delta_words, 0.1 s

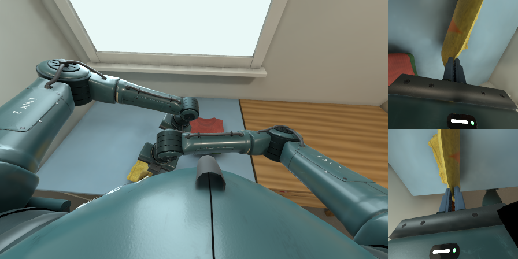R -151 455 191, -44 89 13, 87 46 -19, 8. L -118 469 320, -49 87 5, -85 -49 19, 3. Base. Head 5 52. Camera 616, 0 79 62, 100 0 0

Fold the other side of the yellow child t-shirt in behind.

R left 3 up 21 tipnear 1 tipright 3 close 1 L left 3 up 16 away 1 tipright 3 close 3 B500500500
